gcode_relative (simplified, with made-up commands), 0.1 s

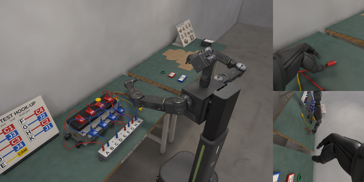R 450 -360 274, 58 5 -81, 20 96 21, 15, tips 12 20 105, 13 59 105, 6 36 62, -8 34 55, -18 32 50. L 710 75 56, -4 -52 -85, -100 7 0, 15, tips 12 -20 104, 13 -58 105, 5 -37 62, -8 -34 56, -18 -33 50. Base. Camera -522 1064 1137, 62 -53 -58, -64 -77 1

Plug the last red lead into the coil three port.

T1 G91 G1 X0.0 Y0.0 Z0.0 A0.0 B0.0 C0.0 S15.3
T2 G91 G1 X0.1 Y-7.0 Z-6.3 A-1.4 B-0.1 C-0.8 S15.0
